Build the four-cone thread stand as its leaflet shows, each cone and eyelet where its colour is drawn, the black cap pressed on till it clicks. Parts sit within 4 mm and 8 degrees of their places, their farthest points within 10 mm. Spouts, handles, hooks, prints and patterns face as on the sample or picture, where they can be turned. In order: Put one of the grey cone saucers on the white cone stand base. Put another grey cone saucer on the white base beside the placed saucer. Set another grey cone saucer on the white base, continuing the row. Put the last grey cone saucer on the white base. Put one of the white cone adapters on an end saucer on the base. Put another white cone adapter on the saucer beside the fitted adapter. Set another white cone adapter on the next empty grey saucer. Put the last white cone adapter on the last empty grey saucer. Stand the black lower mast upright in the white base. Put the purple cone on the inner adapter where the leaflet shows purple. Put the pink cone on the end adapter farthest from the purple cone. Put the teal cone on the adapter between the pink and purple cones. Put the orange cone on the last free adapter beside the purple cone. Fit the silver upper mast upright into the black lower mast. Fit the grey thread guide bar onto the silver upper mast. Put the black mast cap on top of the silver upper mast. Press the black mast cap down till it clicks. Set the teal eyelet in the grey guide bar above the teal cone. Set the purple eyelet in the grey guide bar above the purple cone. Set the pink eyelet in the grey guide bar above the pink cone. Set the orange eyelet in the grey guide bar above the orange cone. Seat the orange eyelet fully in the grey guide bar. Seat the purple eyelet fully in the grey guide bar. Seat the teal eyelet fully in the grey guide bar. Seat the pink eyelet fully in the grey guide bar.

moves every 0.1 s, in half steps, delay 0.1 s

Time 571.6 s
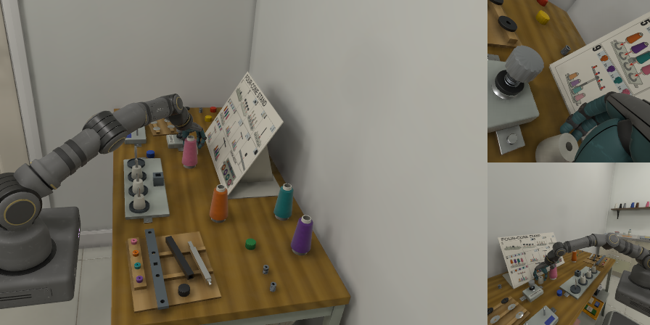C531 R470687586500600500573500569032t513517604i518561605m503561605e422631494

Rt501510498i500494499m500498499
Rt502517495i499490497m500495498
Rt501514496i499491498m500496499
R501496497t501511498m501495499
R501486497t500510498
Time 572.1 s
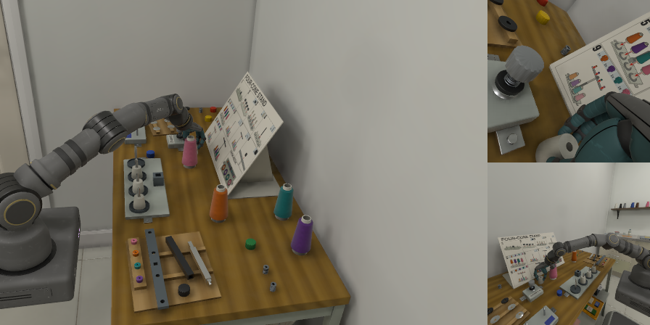C531 R470687586500600500573500569022t513523604i518557605m503558605e422631494

R499472498
R495444496500504500500
R487420489500508500500e491468491
R469406476500514500500t500513497e484442475
R449408462500516500500e477420458
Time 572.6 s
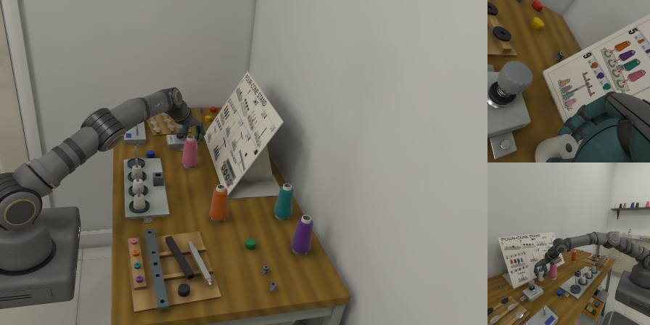C531 R469680586500600500574500568023t513522604i517557605m504557605e421628493

R423424447500518500500i500491498e464402444
R406440433500520500500t501514496m500495498e452396435
R394462424498520501500t501516495i500489497m500494498
R389474420498518501500t502517495
R388486418498516501500t502518494i499487496m500492497
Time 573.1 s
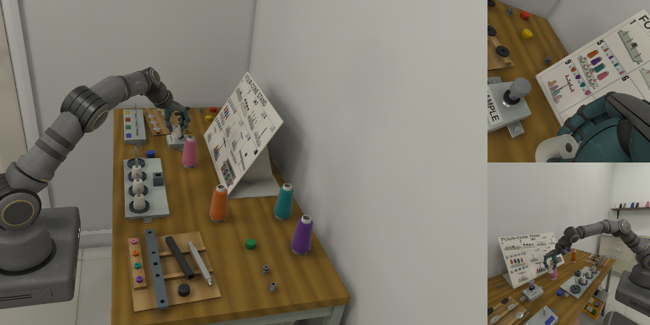C531 R454665575500600501582499557022t513522604i518557605m503557605e413609482

R388490418498516501500m500492498
R396498425498516501500
R409506434498516501500
R437514453498512501500
R461518471499508503500
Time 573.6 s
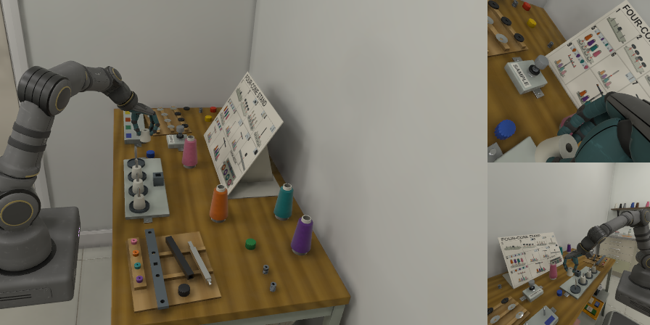C531 R432663559501600500588499547022t513523604i518556605m503557605e398595470

R483514486
R494508494
hold
R502500499500500500500
hold
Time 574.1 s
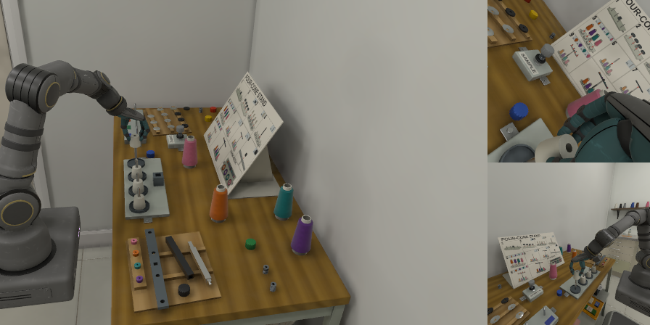C531 R427666556500600500590500544022t513522604i518556605m503557605e394594468

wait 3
R500500500499500498500
R500502500498500497500
R500506500
R502510499t500518495m501492497
R502512499
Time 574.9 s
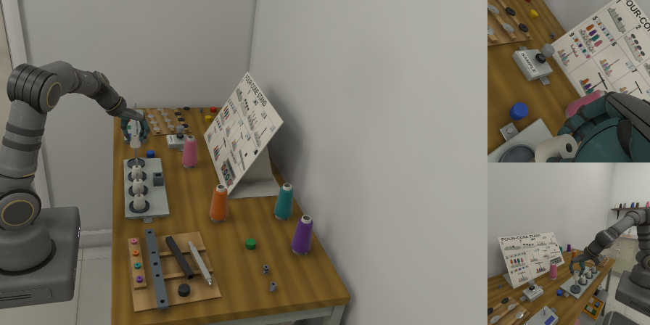C531 R426667556501600499590499544022t513522604i518556605m503557605e395594468

R502514499
R502520499
R501526497
R501540497
R501552497
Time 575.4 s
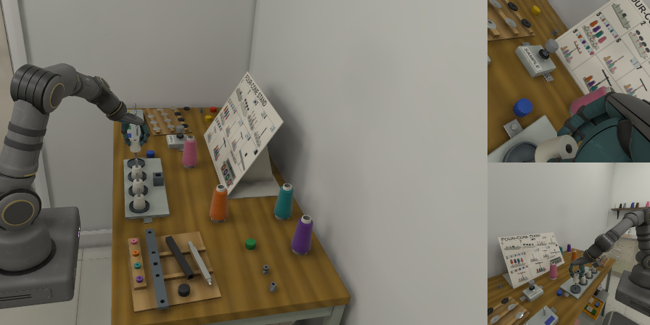C531 R427671556502600499590499544022t512522604i518556605m503557605e396595470

R502560499t502519494i499489497
R502558499
R501544497
R499530498
hold
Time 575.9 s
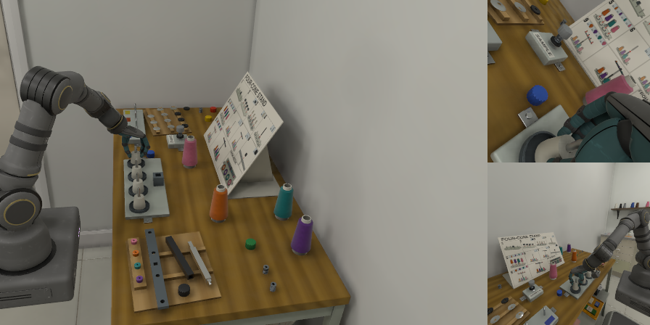C531 R427682556502600499590499544022t512522604i518556605m503557605e399597473

R502506499
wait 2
Rt501513497i500492498m500494498
Rt500505499i500497499m500498499
Rt500499500i500501500m500501500
Rt500499500
Rt500498500i500502500m500502500
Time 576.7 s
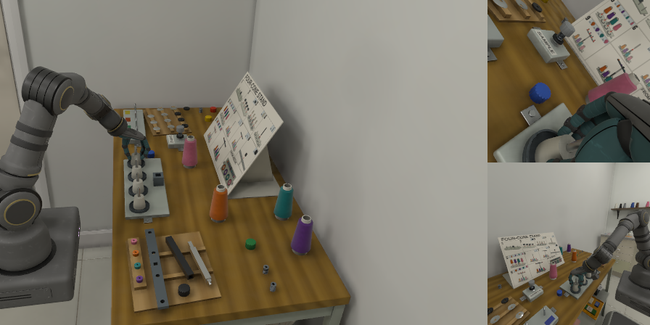C531 R427683556501600499590499544025t512520605i518558605m503558605e399598474

Rt500498500i500502500m500503500
Rt500494500i500506500m500506500
Ri500506500
Ri500504500
hold
R501496497
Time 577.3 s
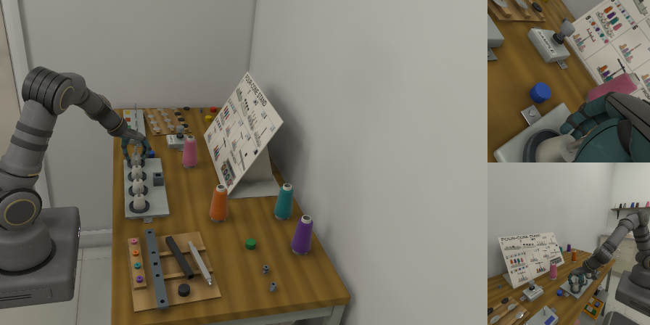C531 R427683556502600499590499544037t512514605i518564605m503564605e399598474

R501486497
R501472497t500504500i500497500m501497500
R503448496503500501500t501504500i500498500m501499500
R506430490506500503500t501510498i499494499m500497499
R515422469510500506500t500501500i500499500m500499500
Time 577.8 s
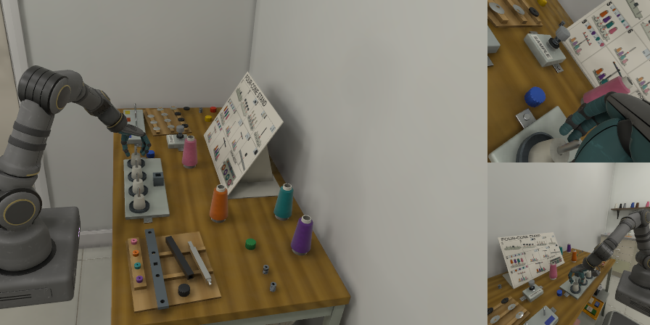C531 R427678556501600499590499544033t513517605i518562605m504563605e398597473

R524424445513498507500t500507499i500495499m500497499
R538440415517498509500t500498500i500500501m500498500
R547456391517498509500t500504500i500497500
R556474378517500509500t500497501i500501501
R559484371517500509500i500501500
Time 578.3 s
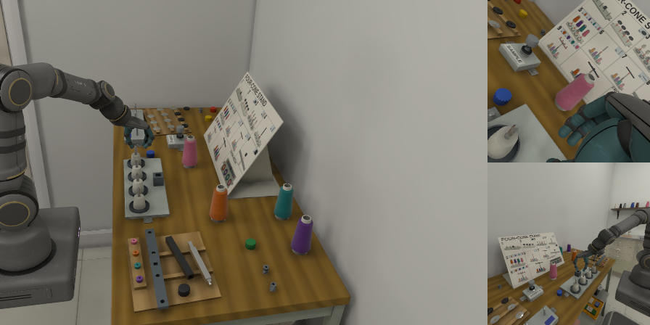C531 R433665541496599509589500545025t513522604i518558605m503560605e384591458

R559492371517500509500
R558496369517498509500
R558498369516498507500
R558500369516498507500
R558500369514498508500
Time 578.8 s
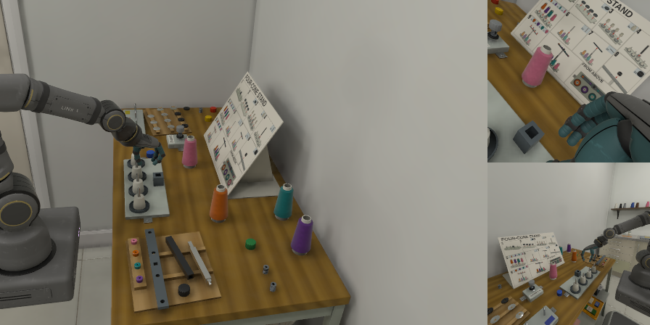C531 R444664515490597522589499545028t513519605i518560605m503560605e371591446

R558502369514498508500
R560502369514498508500
R560502369514498508500
R560502369514500508500
R558502369514500508500
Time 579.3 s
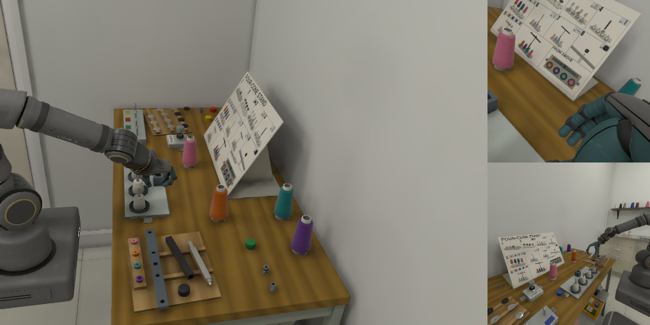C531 R456664489483593532588500547028t513519605i518560605m503560605e372592437

R556508370514500508500
R555514373515498510500
R554526379515498510500
R551538389516498507500
R544554409516498507500
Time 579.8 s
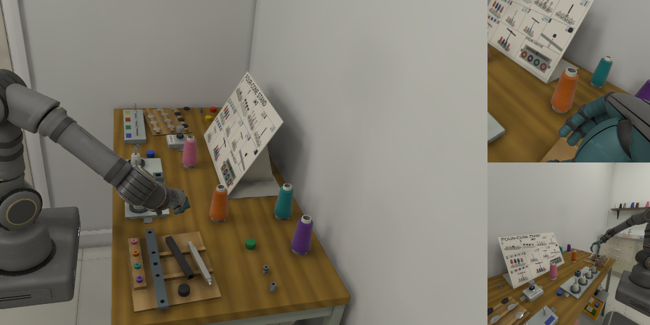C531 R467666463476587543588501547028t513519605i518560605m503560605e387590446

R531568432516498507500
R519568460513500507500
R507556480509500504500
R503532494
hold
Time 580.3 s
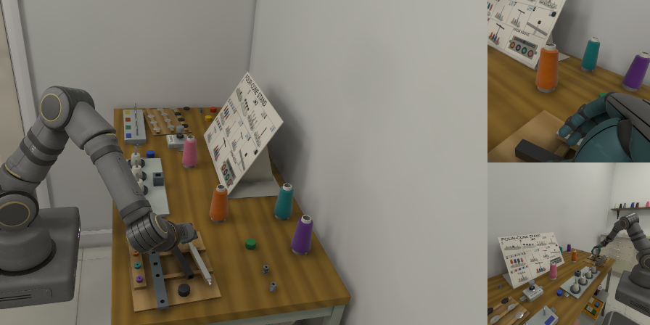C531 R472678452473582550588500548028t513519605i518560605m503560605e414600459

R500504500
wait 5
R501500502
hold
hold
R500488500
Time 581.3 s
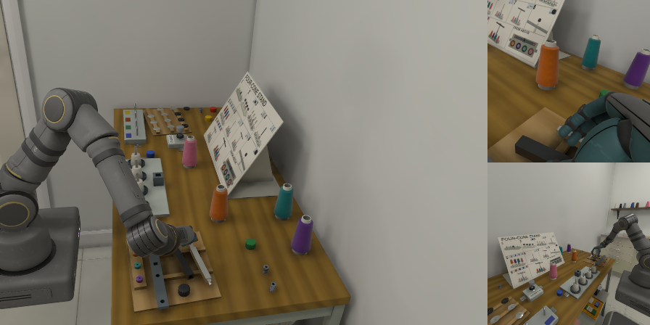C531 R472679452473582550588500548028t513519605i518560605m503560605e415601459

R500478500
R502478499
hold
R504506500
R502520499
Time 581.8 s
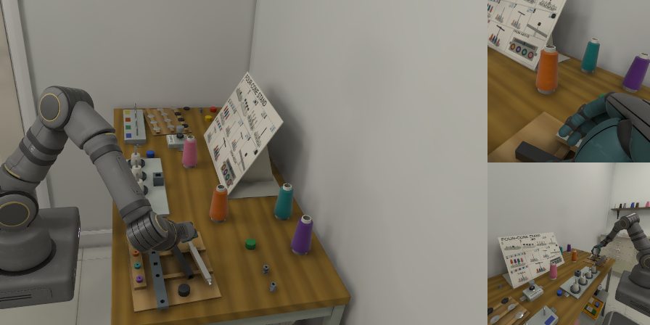C531 R472677452473582550588500548028t513519605i518560605m503560605e414600459

R502522499
R500514500
hold
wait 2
R500506500
R501516497
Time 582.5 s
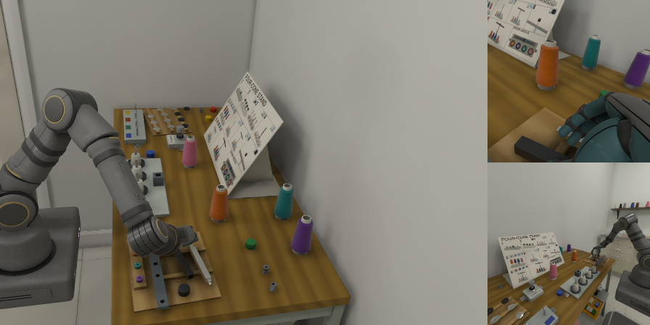C531 R472679452473582550588500548028t513519605i518560605m503560605e415601459

R501528497
R501536497
R500534500
R500526500
R500516500
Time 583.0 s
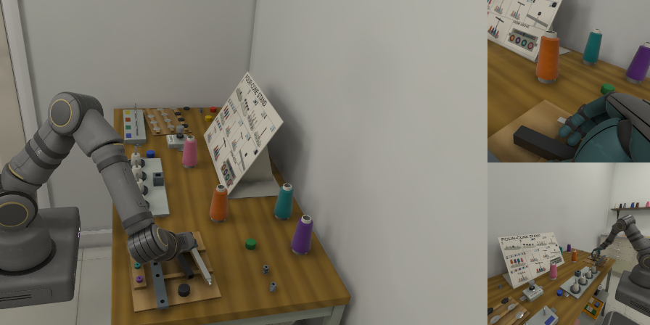C531 R472685452473582550588500548028t513519605i518560605m503560605e419603459

Rt500504500i500497500m500498501
R503502501t500506500i500491500m500492501
Ri500489500m500489500
R506498503t500505500i500494500m500494500
Rt500505499i500495499m500495499
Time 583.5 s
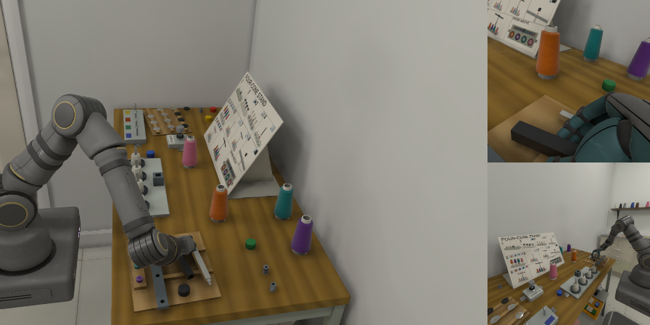C531 R472687452473582550588500548017t513524605i518553606m503554606e420604459

R505500502t500502499m500499499
R503498501t500506498i500495498m500497498
R502488499t500508498i499494498
R500472500
R499448503491502496500t501508498i500496499m500498500
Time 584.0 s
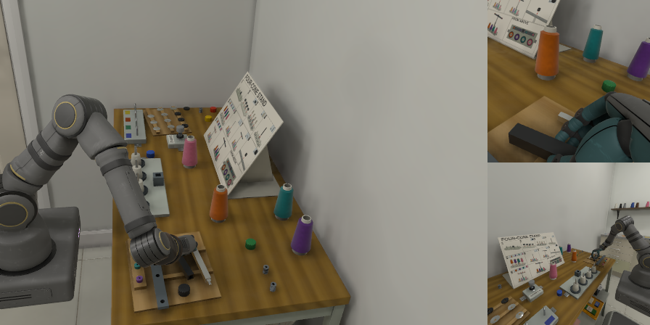C531 R473686452473582550588500548012t513525604i518549605m503550605e420604459

R498428508481504490500
R494412517469506485500e377436493
R490408526463506484500e345434456
R485418536462506485500
R485430543462506485500e343474358
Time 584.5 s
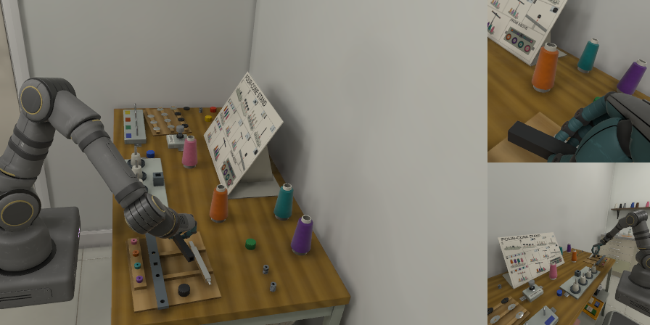C531 R472673454479590538589501546012t513526604i518550605m503551606e401594458

R484442554463506482500
R485444568461506478500
R480452580458506478500
R475464591456506479500
R469478602457506480500
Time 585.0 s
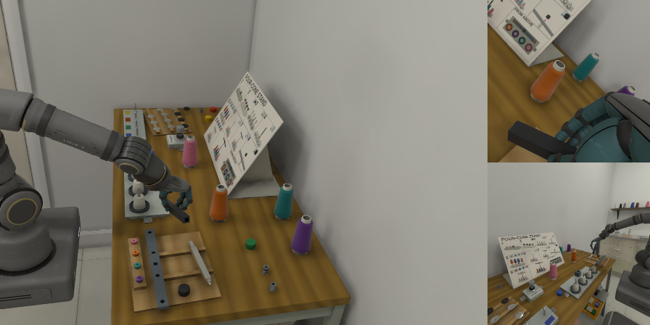C531 R469661465492599512591502541012t513526604i518550605m503551606e376591437

R468490611458506482500
R465496618459506484500
R464502621457508485500
R464502621457508485500
R464500621458506482500
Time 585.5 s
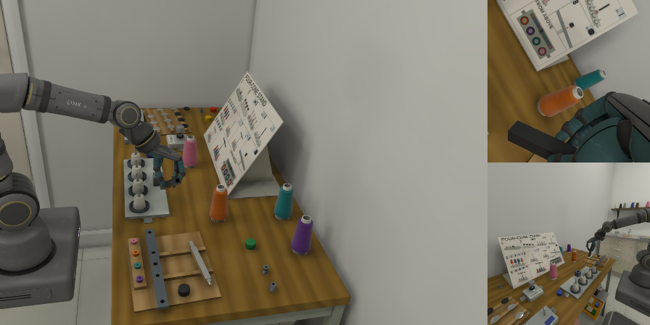C531 R462658487504598480593503536012t513526604i518550605m503551606e372591445

R464500621459506484500t501507498i499495498m500497498
R464500621459506484500
R466504620459508484500
R467506617458506482500
R469514609458506482500
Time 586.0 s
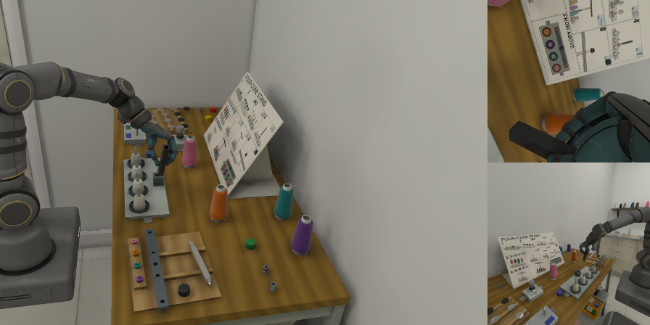C531 R455658511513586451595503530012t513526604i518550605m503550605e387591459

R470522599457506485500
R476536580460508486500
R481546561461506487500
R486546537469504490500
R493538520478502494500
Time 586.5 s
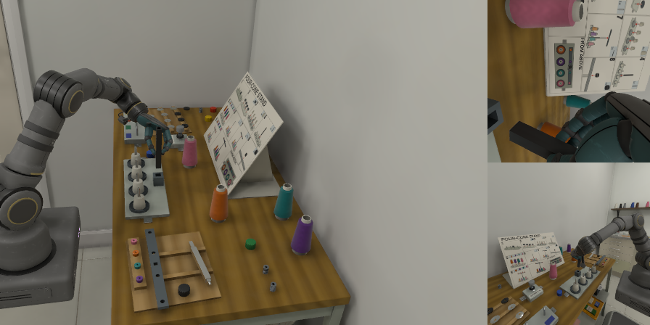C531 R449663530519566427597500525012t513526604i518550605m503550605e403603483

R498524505489502497500
R500512500
hold
hold
R501498497500500500500
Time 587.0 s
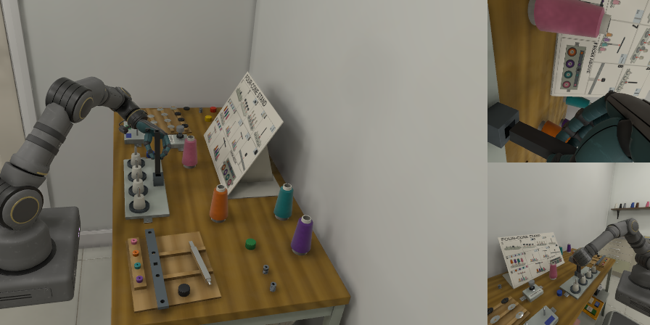C531 R448668533519558421597500524012t513526604i518550605m503550605e404609490

hold
hold
R503498496
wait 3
R502500499496498500500
R504502500493498499500t499507498i500495499
R504504500493498499500
